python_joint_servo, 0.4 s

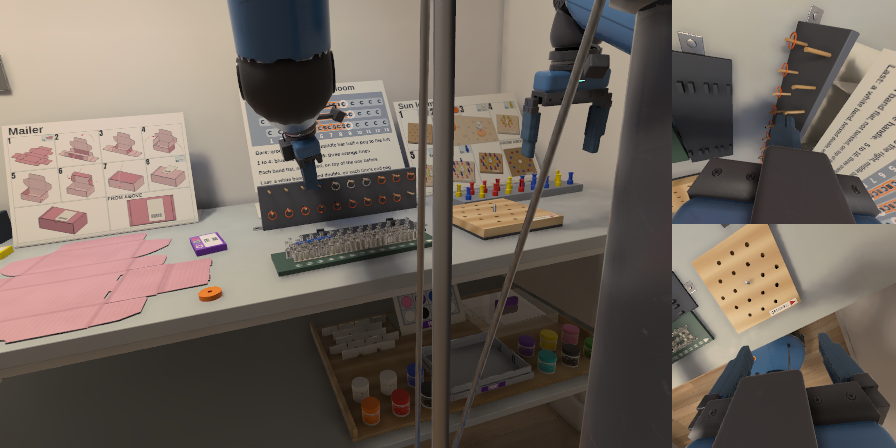R joints -5 -2 119 -1 -109 5, 435 -187 163, 14 0 -99, 0 -100 0, 94. L joints 7 11 88 5 -73 102, 603 260 106, 45 -4 -89, 85 33 41, 1. Torso joints 755. Base. Camera -223 172 250, 96 5 -28, 2 -100 -8
right.servo_j([-0.091, -0.036, 2.072, -0.016, -1.895, 0.081])
right.gripper.move(0.094)
left.servo_j([0.122, 0.193, 1.543, 0.094, -1.279, 1.773])
left.gripper.move(0.001)
torso.move(0.755)
base.move(0.000, 0.000, 0.000)

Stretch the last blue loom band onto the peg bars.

right.servo_j([-0.090, -0.035, 2.069, -0.015, -1.894, 0.081])
left.servo_j([0.089, 0.297, 1.458, 0.030, -1.607, 1.652])
left.gripper.move(0.005)
